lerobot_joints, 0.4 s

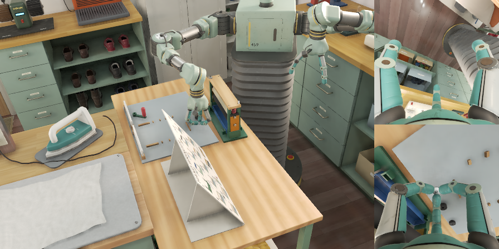R joints 93 43 -101 95 -118 96 -43, 530 -248 949, 1 0 -100, -42 -91 -1, 12, tips 0 -14 132, 12 7 132, -13 7 133. L joints 109 47 -81 117 -114 130 -62, 400 210 1154, 0 0 -100, 0 -100 0, 142, tips 0 82 147, 71 -41 147, -71 -41 147. Torso joints 399. Base. Camera 1751 65 1875, -77 -23 -59, -23 97 -9
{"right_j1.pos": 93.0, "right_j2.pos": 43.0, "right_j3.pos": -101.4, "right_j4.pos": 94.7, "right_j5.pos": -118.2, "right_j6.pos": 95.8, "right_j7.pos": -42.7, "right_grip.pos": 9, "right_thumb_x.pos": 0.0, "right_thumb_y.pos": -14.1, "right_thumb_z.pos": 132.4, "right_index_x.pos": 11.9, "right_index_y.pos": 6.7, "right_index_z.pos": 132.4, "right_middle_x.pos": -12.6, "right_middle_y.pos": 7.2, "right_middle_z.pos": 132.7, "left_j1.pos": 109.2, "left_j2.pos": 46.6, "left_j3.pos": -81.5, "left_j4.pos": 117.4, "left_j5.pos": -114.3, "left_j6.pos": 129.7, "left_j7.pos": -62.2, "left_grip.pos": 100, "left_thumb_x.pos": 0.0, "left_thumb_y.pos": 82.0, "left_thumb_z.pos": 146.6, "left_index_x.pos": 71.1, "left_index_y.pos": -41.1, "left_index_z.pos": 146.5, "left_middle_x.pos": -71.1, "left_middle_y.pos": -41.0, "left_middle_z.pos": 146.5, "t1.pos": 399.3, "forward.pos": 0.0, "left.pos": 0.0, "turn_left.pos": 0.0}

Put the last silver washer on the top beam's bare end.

{"right_j1.pos": 103.9, "right_j2.pos": 40.0, "right_j3.pos": -99.0, "right_j4.pos": 93.0, "right_j5.pos": -114.6, "right_j6.pos": 108.6, "right_j7.pos": -32.9, "right_grip.pos": 0, "right_thumb_x.pos": 0.0, "right_thumb_y.pos": -11.2, "right_thumb_z.pos": 130.7, "right_index_x.pos": 7.9, "right_index_y.pos": 4.8, "right_index_z.pos": 129.9, "right_middle_x.pos": -8.3, "right_middle_y.pos": 4.7, "right_middle_z.pos": 129.9, "left_j1.pos": 109.1, "left_j2.pos": 46.6, "left_j3.pos": -81.5, "left_j4.pos": 117.3, "left_j5.pos": -114.3, "left_j6.pos": 129.6, "left_j7.pos": -62.3, "left_grip.pos": 100, "left_thumb_x.pos": 0.0, "left_thumb_y.pos": 82.0, "left_thumb_z.pos": 146.6, "left_index_x.pos": 71.1, "left_index_y.pos": -41.0, "left_index_z.pos": 146.5, "left_middle_x.pos": -71.1, "left_middle_y.pos": -41.0, "left_middle_z.pos": 146.5, "t1.pos": 399.3, "forward.pos": 0.0, "left.pos": -0.2, "turn_left.pos": 0.0}
